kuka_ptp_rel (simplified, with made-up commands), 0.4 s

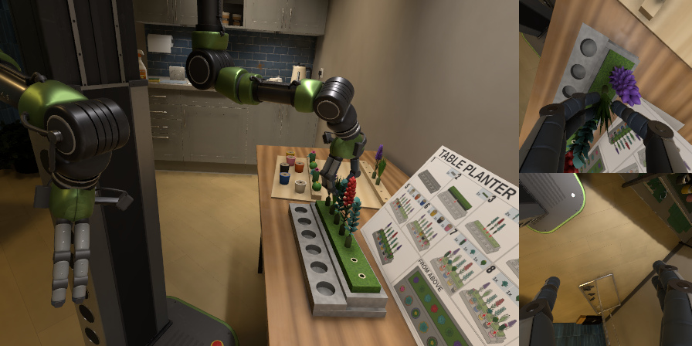R joints -2 -41 117 1 -107 34, 136 -267 119, 7 -35 -93, 89 -40 22, 126, tips 0 -75 146, 12 74 147, -12 74 147. L joints -4 -8 98 -31 -70 -120, 449 244 135, -2 -4 -100, 63 78 -5, 15, tips 0 16 145, 12 -16 146, -12 -16 146. Torso joints 829. Base. Camera 542 -451 453, -38 83 -40, 89 44 6

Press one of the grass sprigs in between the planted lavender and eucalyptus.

R: PTP_REL {A1 0.16, A2 -0.12, A3 0.08, A4 -0.07, A5 0.07, A6 -0.16}
L: PTP_REL {A1 -0.10, A2 -0.23, A3 1.77, A4 0.09, A5 -1.06, A6 -0.58}
L: GRIP(0.0)
L: SET_thumb({thumb_x 0.0, thumb_y -1.9, thumb_z -2.6})
L: SET_index({index_x 0.0, index_y -2.3, index_z 2.1})
L: SET_middle({middle_x 0.0, middle_y -2.3, middle_z 2.2})
